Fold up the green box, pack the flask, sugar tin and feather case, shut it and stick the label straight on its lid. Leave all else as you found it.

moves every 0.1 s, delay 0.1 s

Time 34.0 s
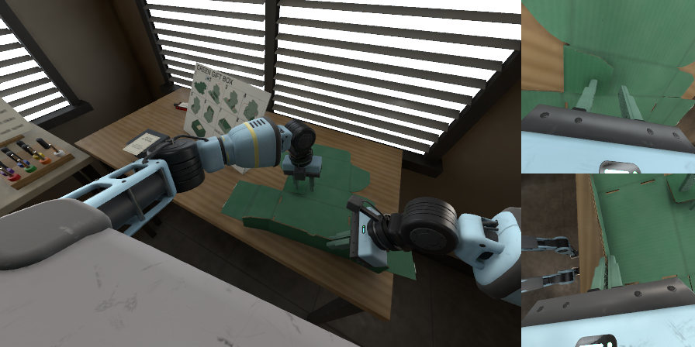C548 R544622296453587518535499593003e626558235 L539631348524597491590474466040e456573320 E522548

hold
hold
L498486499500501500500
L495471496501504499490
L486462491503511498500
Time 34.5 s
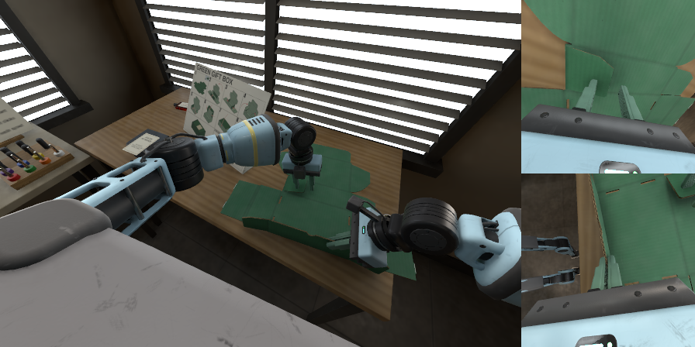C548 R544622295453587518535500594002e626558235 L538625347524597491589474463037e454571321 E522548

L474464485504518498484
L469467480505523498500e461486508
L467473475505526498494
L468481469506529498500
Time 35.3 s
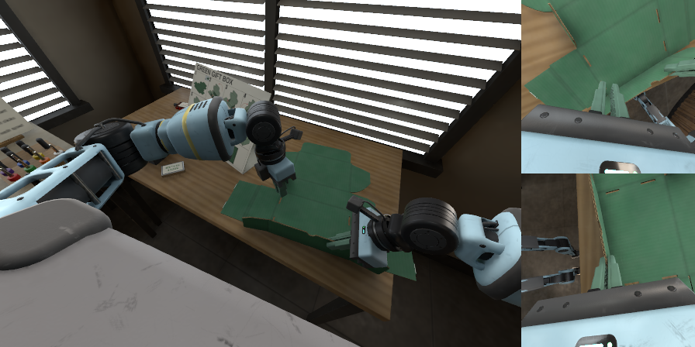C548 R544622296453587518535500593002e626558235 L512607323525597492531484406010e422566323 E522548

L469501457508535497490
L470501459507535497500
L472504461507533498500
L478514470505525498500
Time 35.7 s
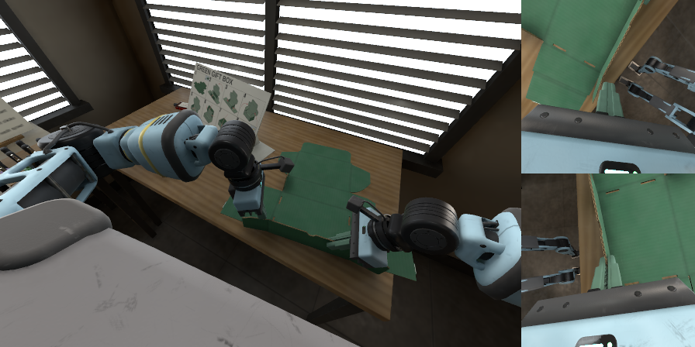C548 R544622295453587518535500593002e626558235 L499608305524597492480497402000e410565320 E522548

L485524481503517499500
L491531494502509499500
L493531506
L491521520
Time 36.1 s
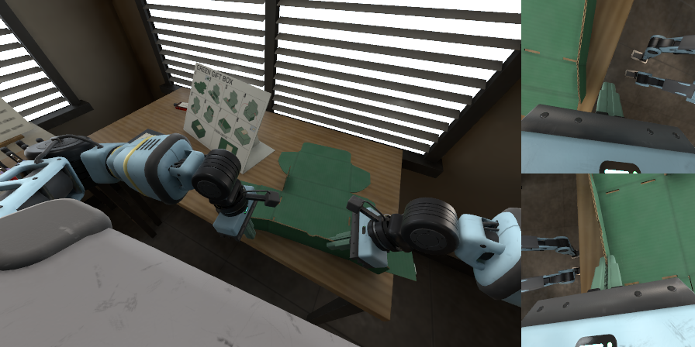C548 R544622295453587518535500594002e626558235 L494618301524597491464501407000e405569317 E522548

L490509530
L497502536e497492501
L507501537
L519500532
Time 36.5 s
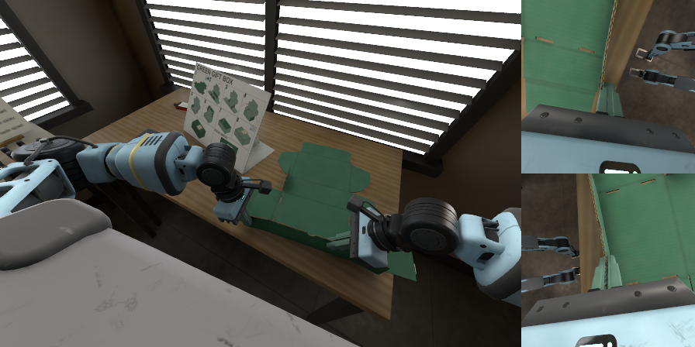C548 R544622295453587518536500593002e626558235 L493622316524597491464500407000e403568316 E522548

L528500525
L534500515
L537500505
L535500494
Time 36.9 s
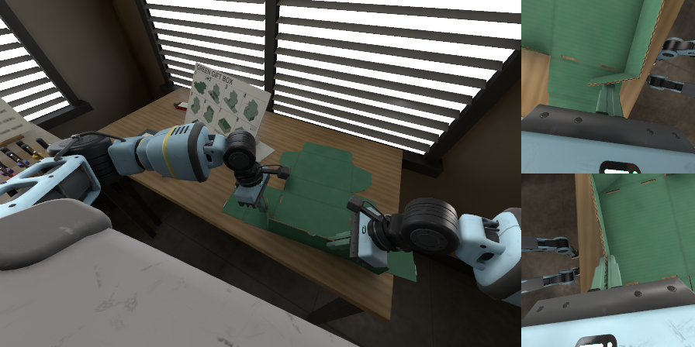C548 R544622296454587518536500593002e626558235 L507622323524597490464500407000e417570321 E522548

L529500486
L521500482e521501503
L515500480
L510500478
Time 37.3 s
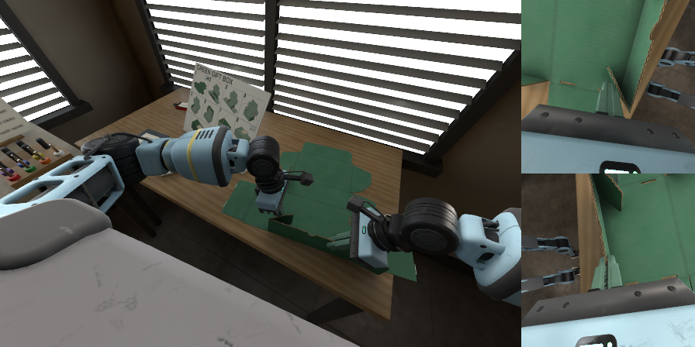C548 R544622296453587518536500593002e626558235 L517622316524597491465500406000e426572322 E522548

L506501477
L503500486
L501500494
L501500497
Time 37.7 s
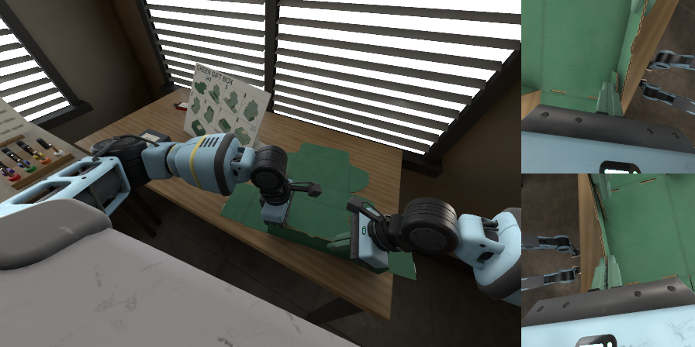C548 R544622295453587517534500594002e626558235 L518623311524597492465501406000e428573322 E522548

hold
L501498498
L502486499499500500500
L504473501499500500510
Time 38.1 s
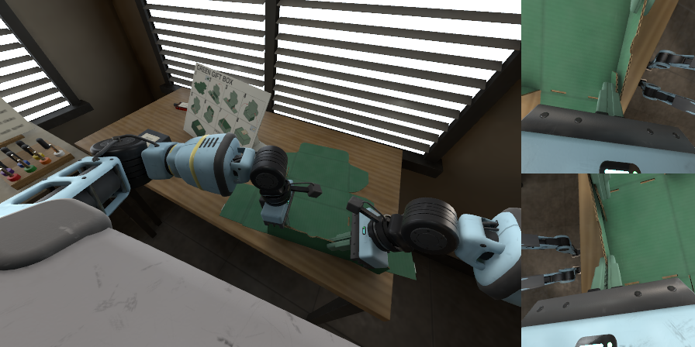C548 R544622295453586517534500594003e626558235 L518620310524597492465500406000e429572322 E522548

L504470500499500499508
L503475497499500497524
L502485494498499496500
L502492491498499495532
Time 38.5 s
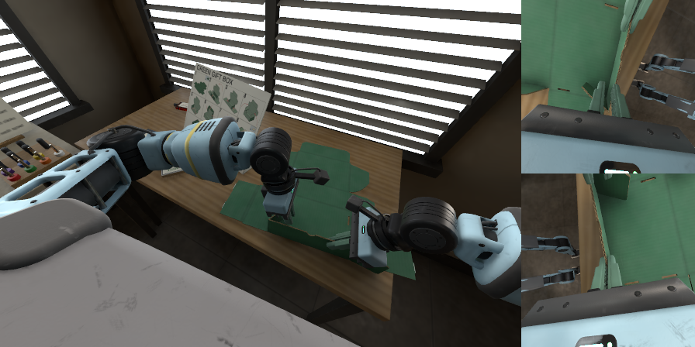C548 R544622296454587518535500594002e626558236 L520610309527596491465500406020e429568324 E522548

L503497488498500494500
L503501487497500493500
L502512492498500495493
L502522497499500496485
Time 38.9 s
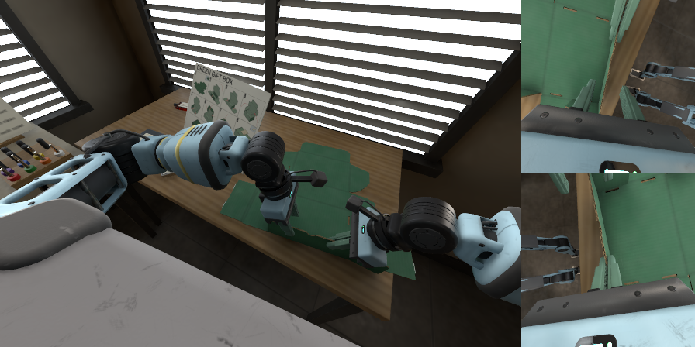C548 R544622296454587518535500594002e626558236 L521610304535593487466500406045e426570323 E522548

L503527498499500496500e494513495
L503526499499500497500
L501516500
hold
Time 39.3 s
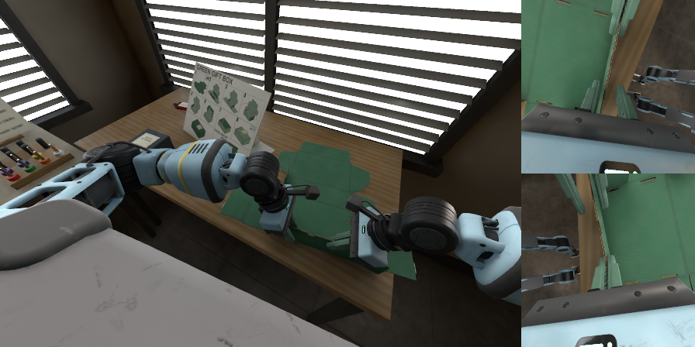C548 R544622295454587518535500594002e626558235 L522621304539591486466500406030e424576320 E522548

L500500500
L500500500500500500470
hold
hold
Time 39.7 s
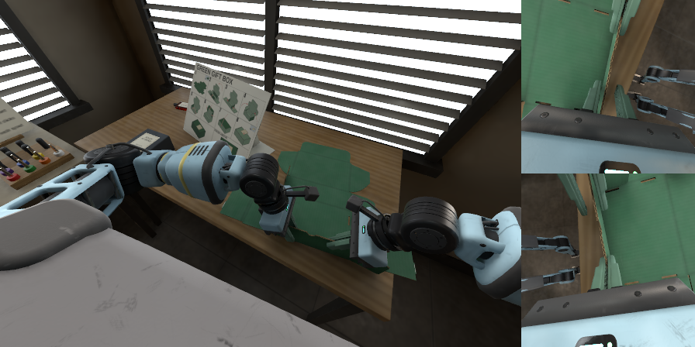C548 R544622295454587518535500594002e626558235 L522621304540591486466501406012e424576320 E522548

hold
L500500498499501500500
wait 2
R501501501501501501522
hold
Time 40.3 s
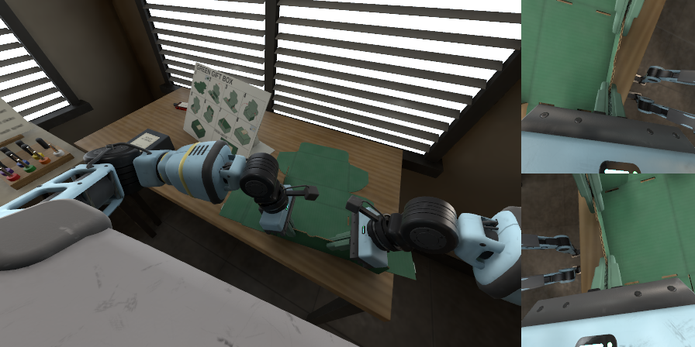C548 R544622295454587517534500594002e626558235 L522621304540591486466501406003e424576320 E522548

hold
hold
R501497500
R505485498499500497500
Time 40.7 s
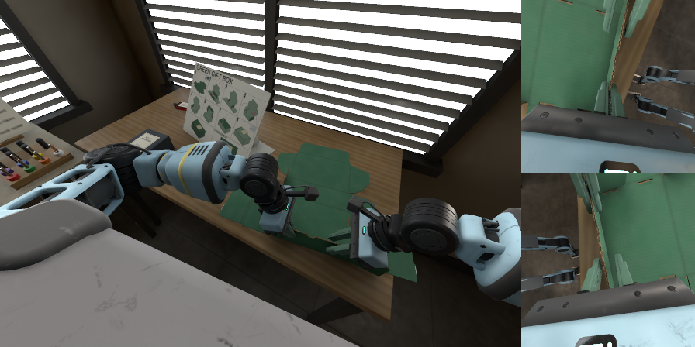C548 R544622295453587518535500594024e626558235 L522621304540591485466500406003e423577320 E522548

R511472495497500494495
R515471490497500493500
R518478483497499492486e507477490
R523488473496500491500
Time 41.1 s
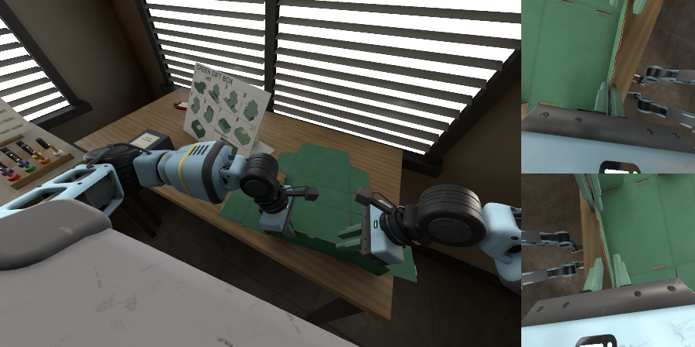C548 R549612292461591515535500594012e629549232 L522621304540591485466500406003e423577320 E522548

R526496468496500491491
R523505469497500492500
R518512475497500493500
R510521484
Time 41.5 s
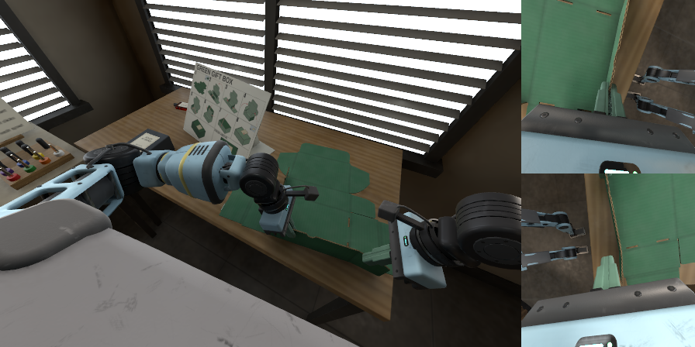C548 R559611279473596510535500594000e633547223 L522621304540591485466500406003e423577320 E522548

R504527493499499498500
R507526500
R514519507
R521511514e501500497
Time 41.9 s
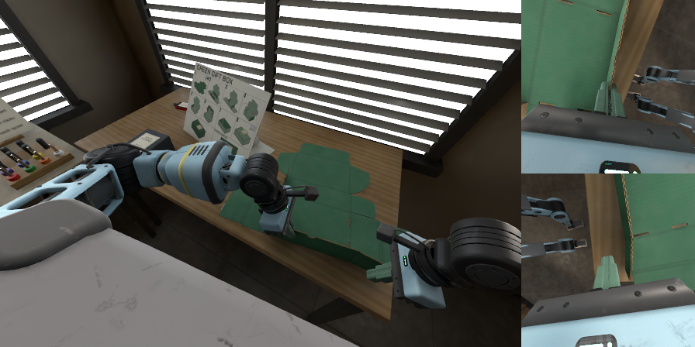C548 R562620276475597509534500594000e633551222 L522621304540591485466500406003e423577320 E522548

R524504522e500496501
R520500530
R511500534
R500500535
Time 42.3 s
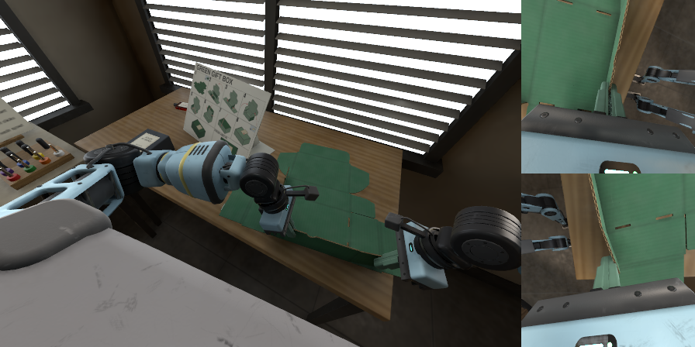C548 R572623287475596508534501594000e632551225 L522621304540591486466500406003e423577320 E522548

R490500534
R480500529
R473499523e483499530
R470499513
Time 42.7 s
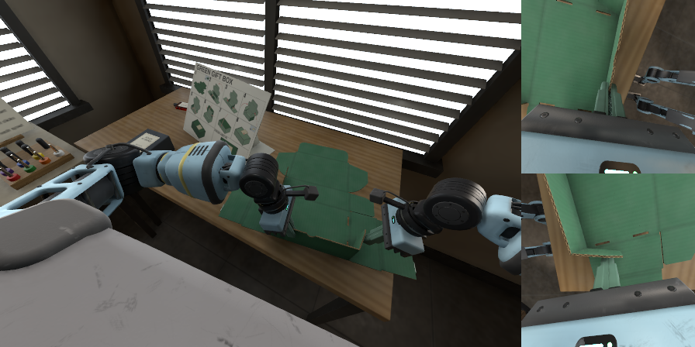C548 R566623301475597508534501594000e625552238 L522621304540591486466500406003e423576320 E522548

R471500505
R474501498
R477500494
R480499490
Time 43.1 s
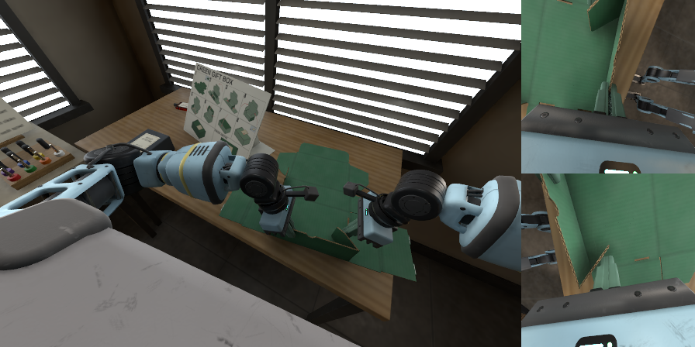C548 R554624302476597509534500594000e621553245 L522621304540591486466500406003e423577320 E522548

R482500488
R489500492
hold
R500500499
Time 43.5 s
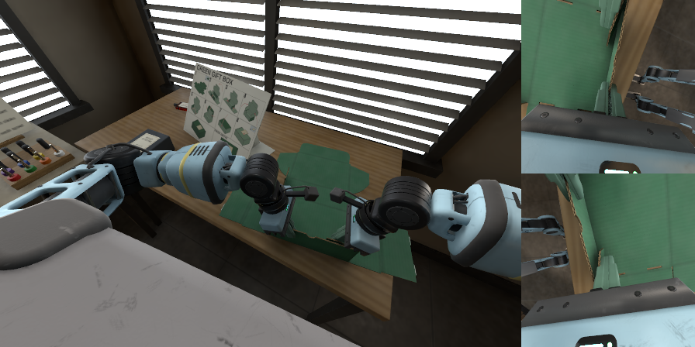C548 R548624299476597509534500594000e620553246 L522621304540591485465500406003e424577320 E522548

hold
hold
R499500498500501500500
R499498497
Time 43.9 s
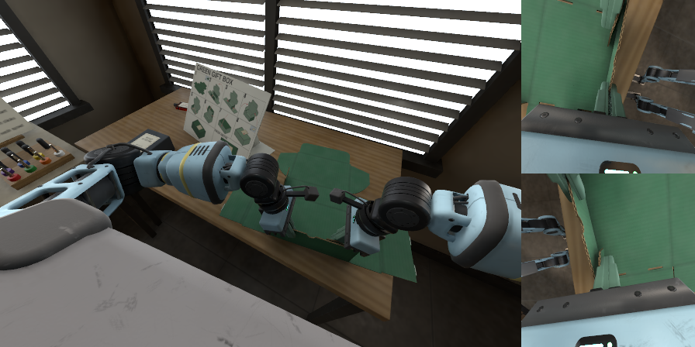C548 R548624298476597509535500594000e620553246 L522621304540591485465500406003e423577320 E522548

R501490500
R504482504e501488500
R506478506e502485499
R507477506500500500510 L500499500500500500522
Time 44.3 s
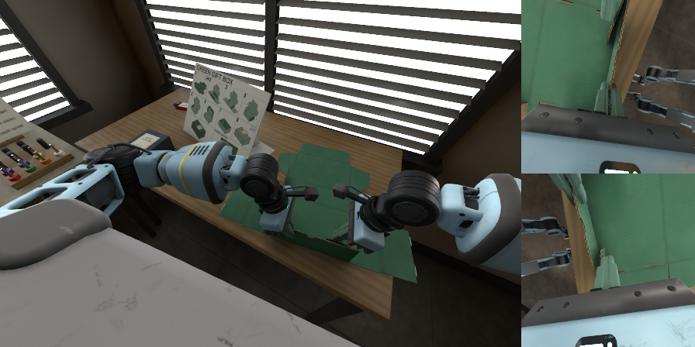C548 R549617299476597509535500594000e621549245 L522621304540591485465500406003e423577320 E522548

R508476506500500500507 L499497500
R511476506500500500527 L498494500501499501517
R515483505 L495482502501499504500
R519490506499502500540 L492471504501499506503
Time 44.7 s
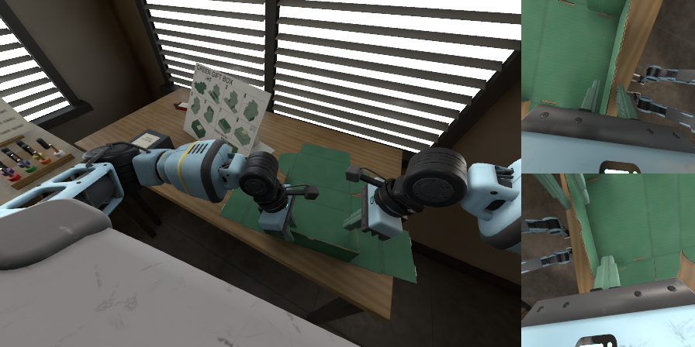C548 R554607302476597509535500594010e623545243 L521617304538592486466500406029e424574321 E522548

R521497510498509499537 L493472511500492508500
R520501514497517499537 L496480521499484510503
R519504519496526498500e497497505 L499490532497475511500
R518506522494533497521e493495510 L502499539495468512504
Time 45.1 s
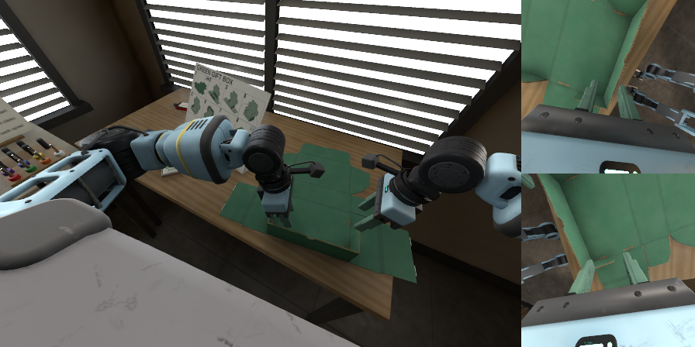C548 R563607308480597510557503582060e623544243 L519608313527596492489495401035e428567324 E522548

R518506524494536497500e490496514 L503503542494464513500
R518506524494537497512e489497514 L503503542495464513503
R518507523494537497500e488499515 L502503542495464512500
R518506523494537497513e487500515 L503502542495464512504
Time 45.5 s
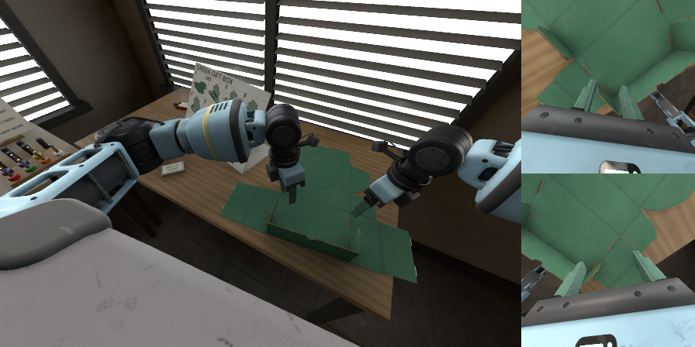C548 R571610318490599509592505539084e618543249 L520609331512599493544489411042e437564325 E522548

R518507522494537498500e485500517 L503503541495464512500
R518506522494536498510 L503503540496465512500
R516508520495533497500 L502506536496468512500
R513511517496528497503 L502509531495472510500
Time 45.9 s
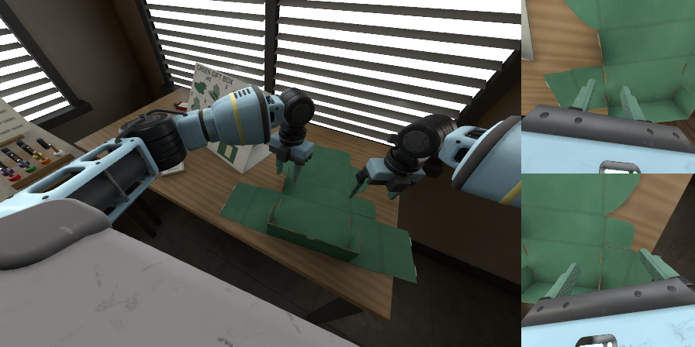C548 R578613328498600503599503485107e611544256 L521611348498599487584495446046e452561324 E522548

R509513512497520498500 L502515522495480508500
R506517507498512499500 L501521513495488506494
R503520503 L500527506495495504500
R501520501 L499528502495499503500
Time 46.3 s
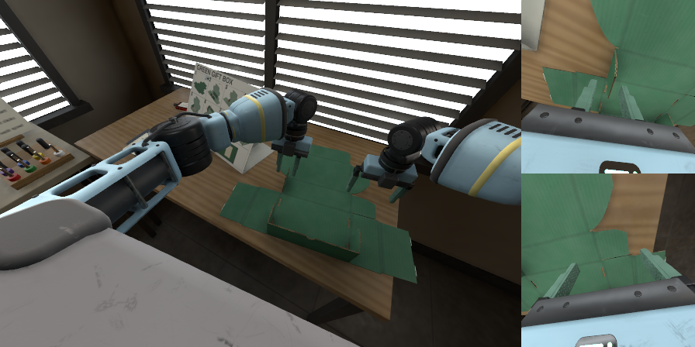C548 R581620331500600500594500465110e607548260 L522620354492597477594500465040e465562321 E522548

R500513500500500500500 L499518500
L500506500499501500500
L500500500
L500500499500500500500
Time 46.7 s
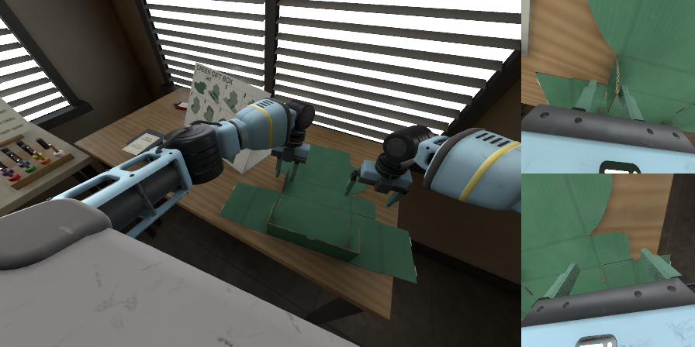C548 R581623331500600500594500465110e606550260 L522624354490596474594500465040e469564319 E522548

L500500500
hold
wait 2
R499513498e499503501 L501500500500500500497
R498525497
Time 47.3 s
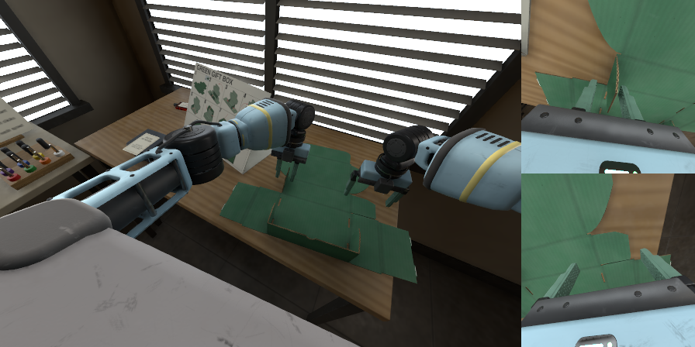C548 R581624331500600500594500465110e606551261 L522624354490596474594500465040e469564319 E522548

R498527497 L501500500500501500497
R499521499 L501499500
R499518499 L501500500500500500497
R500514500
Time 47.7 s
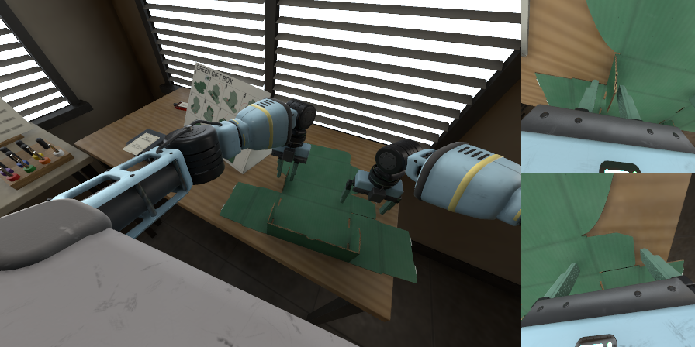C548 R580634330500600500594500465110e605556261 L522624354490596474593500464032e469564319 E522548

R500509500 L500500500500500500497
R500508500500501499497
R499508500 L500501501500500500497
hold
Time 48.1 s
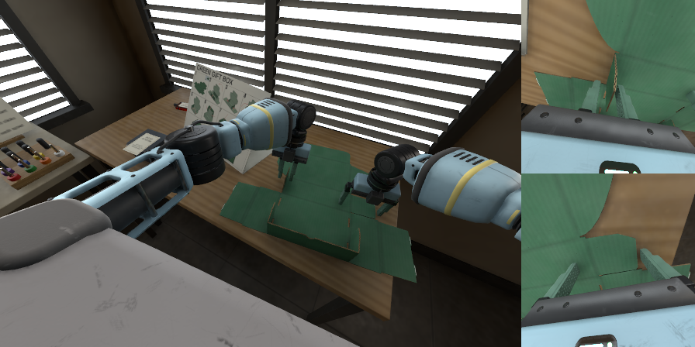C548 R580635331498600501594502465107e605557261 L522624354490596474593500464026e469564319 E522548

R499508500499500498497 L500500501500500500497
R498507501499500497500
R498506500498501495497 L500501501500500500497
R498505500497501492500
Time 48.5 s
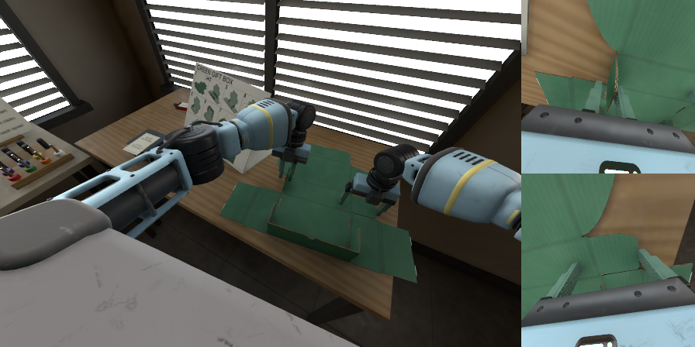C548 R580635331498600501594502465104e605557261 L522624354490596474593500464023e469564319 E522548

R498504500496500490497 L500500502500500500497
R498503500495500488500
R498502500494500486497 L501500501500500500497
R497501500494500484500e473495517
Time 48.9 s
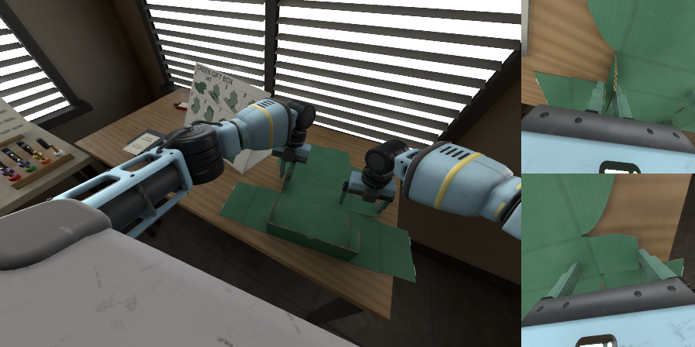C548 R579633331511599496593488465102e599554266 L522624354490596475593500464014e469564319 E522548

R497501501494500483497 L500501501500500500497
R496501501493500483497
R496501501493500483497 L500501501499500500497
R496502501494500484500
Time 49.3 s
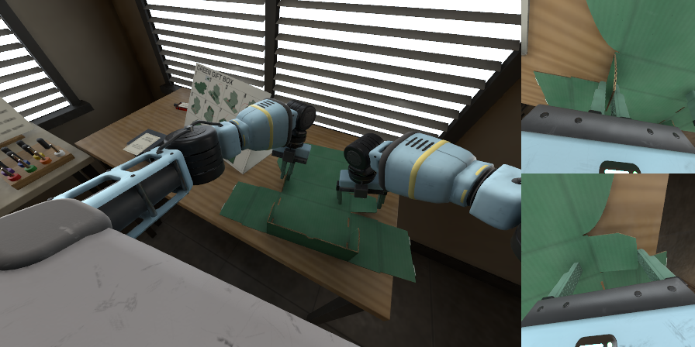C548 R578630332533594488587465467099e587553273 L522624354490596475593500464006e469564319 E522548

R498504500496500490497 L501500501500500500497
hold
R500508499499500498497
hold
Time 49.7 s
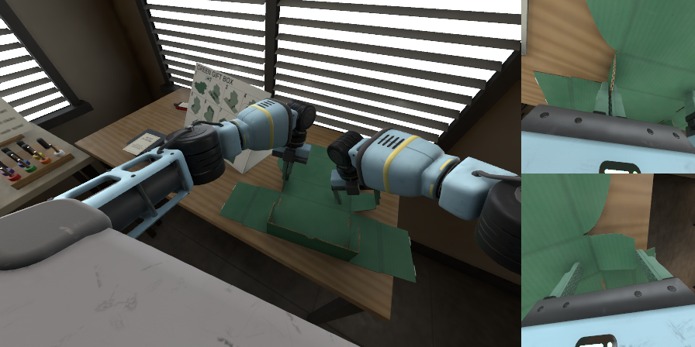C548 R577629332543589484583454469095e582553274 L522624354490596474594500465002e469564319 E522548

R500509499499500499497
L500500502500500500507
R501509499500500499497
hold
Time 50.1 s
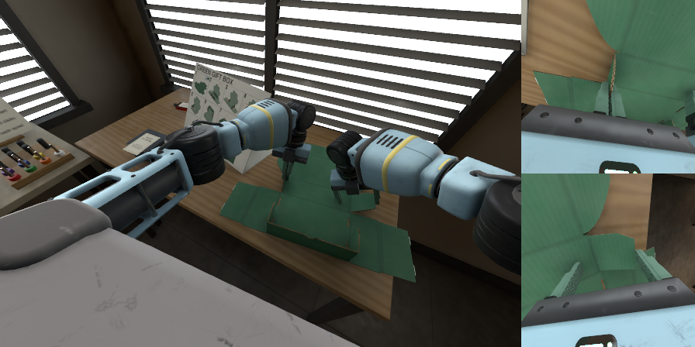C548 R577629332544589484583454469094e582553275 L522624354490596474594500465002e469564319 E522548

R500509499499500500497
hold
R502508499501500503506
R507502497505500515500
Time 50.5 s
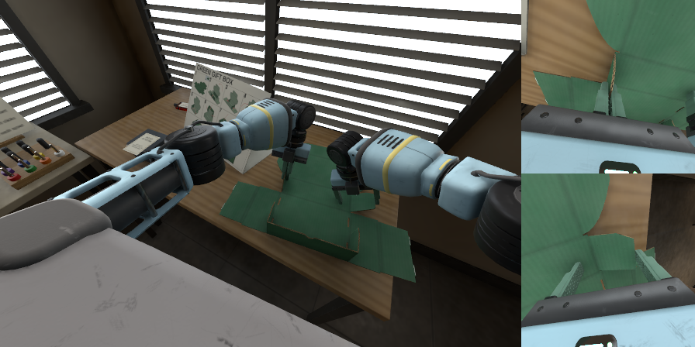C548 R578629332543589484583454468093e582553274 L522624354490596474594500465003e469564319 E522548

R511496495509500527506e558489473
R511491496512500532500e561493465
R507491497513500533500e554504461
R505494497513500533500e545513461 L500501499
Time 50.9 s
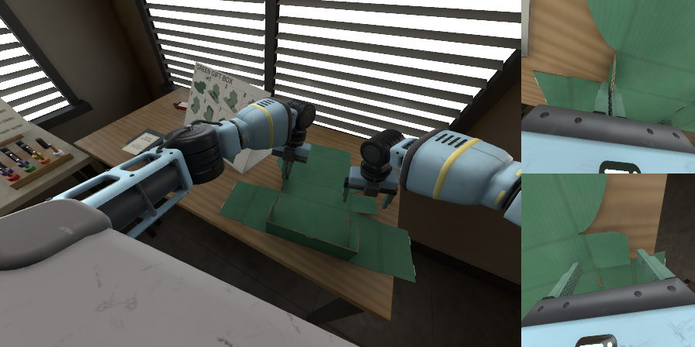C548 R581627330505600498593495465099e607551259 L522624354490596474594500465003e469564319 E522548

R505497498512500532500
R505499498512500532500
R503501499511500530492
R498500501509500523500
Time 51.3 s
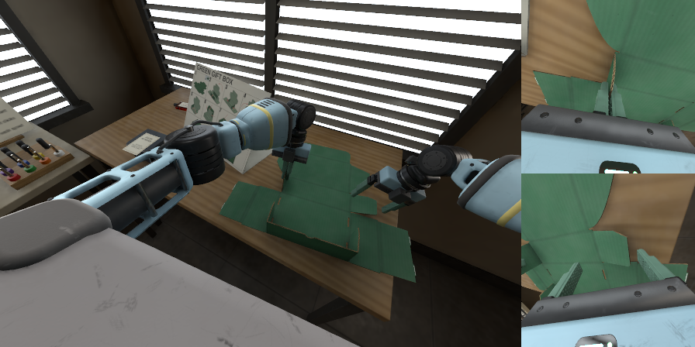C548 R583626329458589516583545468099e619562244 L522624354490596474594500465003e469564319 E522548

R492496504506500516467
R488488505
R483483506500500499466
R479485508498500494500e495484512
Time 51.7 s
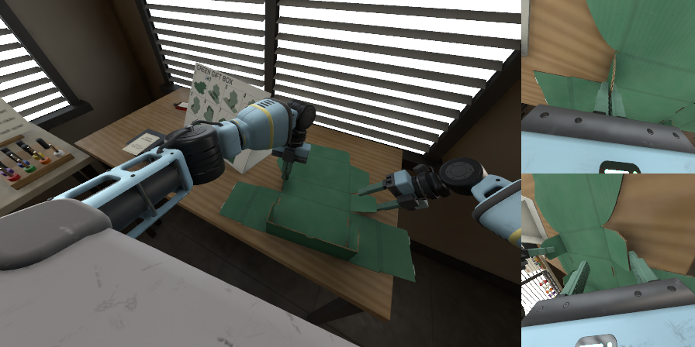C548 R579622331441578522573562472056e620564243 L522624354490596474594500465003e469564319 E522548

R476491509497500493491e491484517
R474497510497500492500
R474503510497500492500
R476507509497500492500
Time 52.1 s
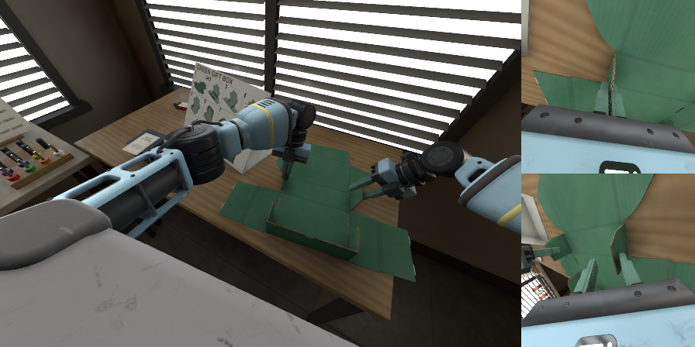C548 R569619335451585518580552470040e614559252 L522624354490596474594500465003e469564319 E522548

R480511507497500492500
R484512506497500493500
R487514505497500493500
R489515504498500492500
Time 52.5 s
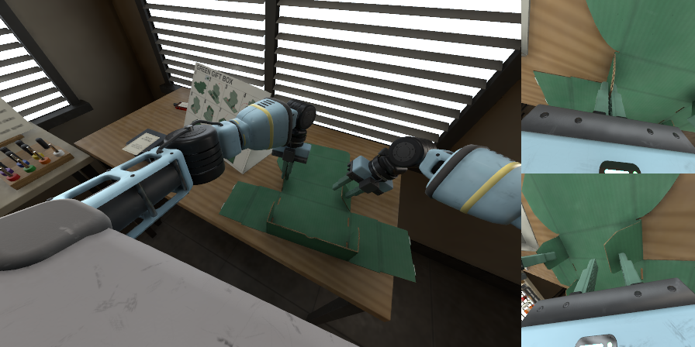C548 R561623338461591514585541468040e607558259 L522624354490596474594500465003e469564319 E522548

R491516504497500492500
R493517503497500492500
R494517502497500492500e482499512
hold
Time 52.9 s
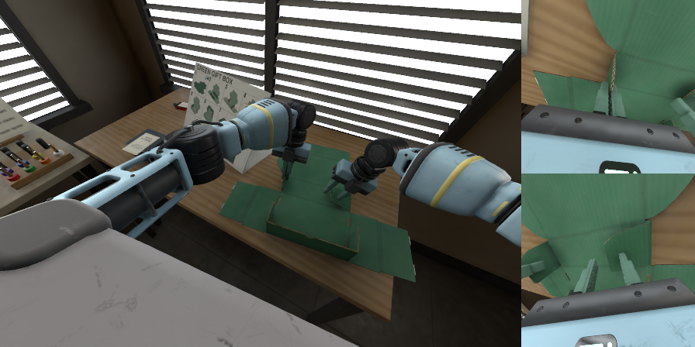C548 R557630339473596510590529466040e599558265 L522624354490596474593500465003e469564319 E522548

R499502501500500498500
hold
hold
R506489499495500499500
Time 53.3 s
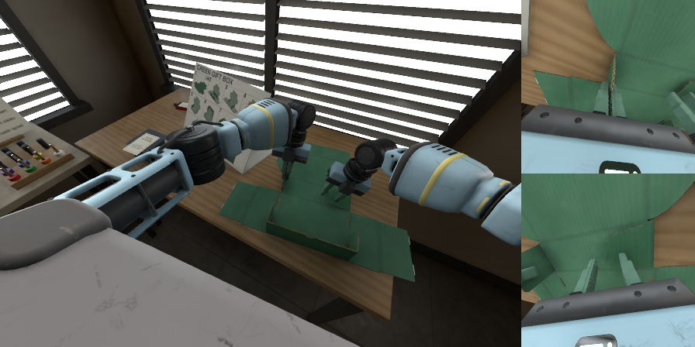C548 R556632340477597509591525466039e598558266 L522624354490596474594500465003e470564319 E522548

R512478497490500498497
R516478496488500496500
R518487494487499495497
R520494493487499494500
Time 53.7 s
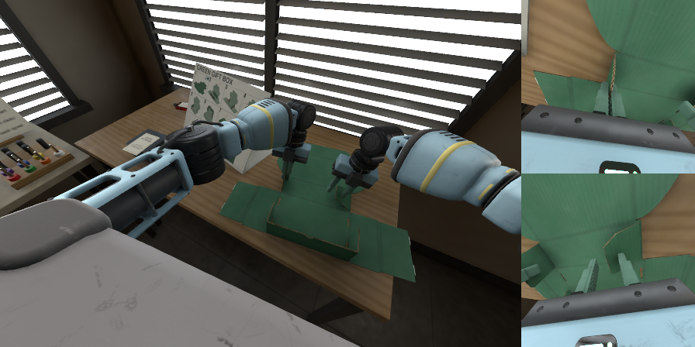C548 R561625338480598497591518463036e595554268 L522624354490596474594500465003e469564319 E522548

R522499492487499494497
R524504492489498495500
R524507492491498496497
R515505495
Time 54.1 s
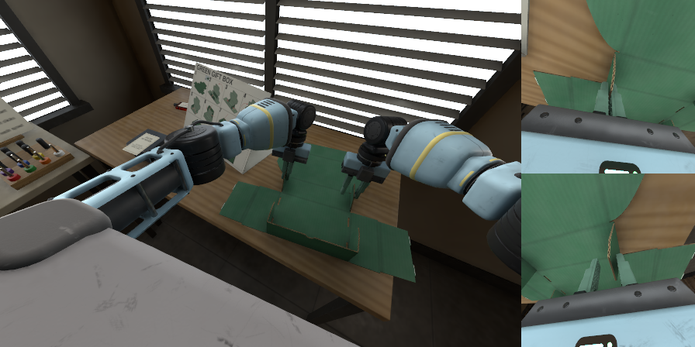C548 R572624335489597477593502464028e586556272 L522624354490596474594500465003e469564319 E522548

R505502499498500499497
hold
R499500500500500500497
hold
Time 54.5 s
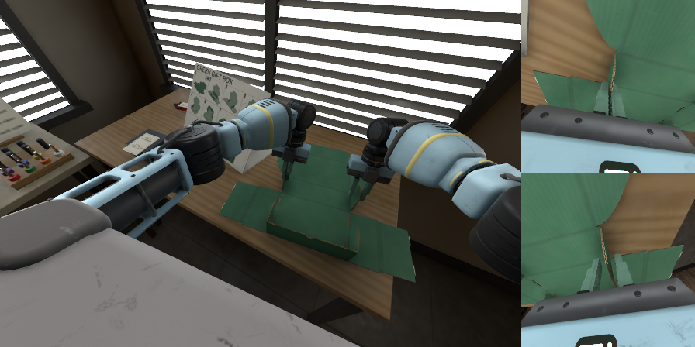C548 R574625334490596474593500464025e584556273 L522624354490596474594500465003e469564319 E522548

R500500500500500500497
hold
R500500500500500500497
hold
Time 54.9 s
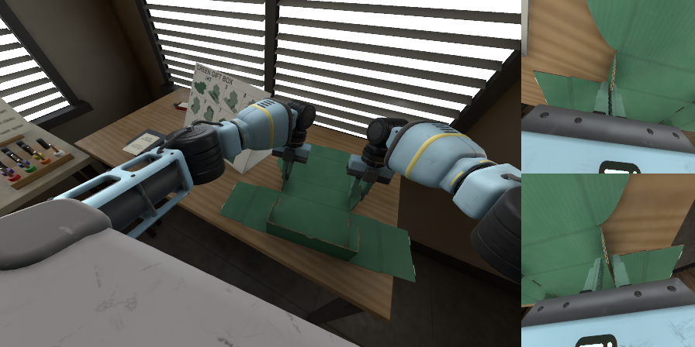C548 R574625334490596474593500464019e585556273 L522624354490596474594500465003e469564319 E522548

R500500500500500500497
hold
R500500501500500500497
hold
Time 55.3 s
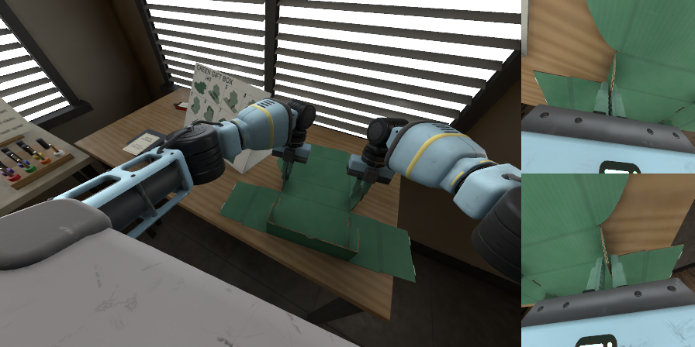C548 R574625334490596474593500464010e585556273 L522624354490596474594500465003e469564319 E522548

R500500500500500500497
hold
R500500500500500500497
hold
